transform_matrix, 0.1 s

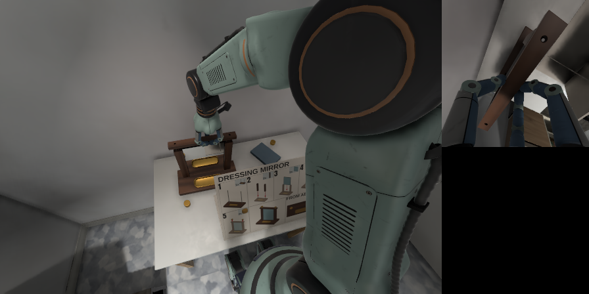R 444 114 269, 7 1 -100, -99 8 -7, 20, tips 0 -26 147, 8 12 142, -8 12 142. Base. Camera 45 188 758, 58 -18 -80, -30 -96 0
matrix: -0.082 -0.994 0.073 0.444 -0.997 0.083 0.008 0.114 -0.014 -0.072 -0.997 0.269; gripper: 0.020; thumb: 0.000 -0.026 0.147; index: 0.008 0.012 0.142; middle: -0.008 0.012 0.142
base: 0.000 0.000 0.000

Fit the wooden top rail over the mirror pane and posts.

matrix: -0.082 -0.994 0.073 0.443 -0.997 0.083 0.008 0.114 -0.014 -0.072 -0.997 0.262; gripper: 0.006; thumb: 0.000 -0.006 0.138; index: 0.002 0.001 0.137; middle: -0.001 0.001 0.136
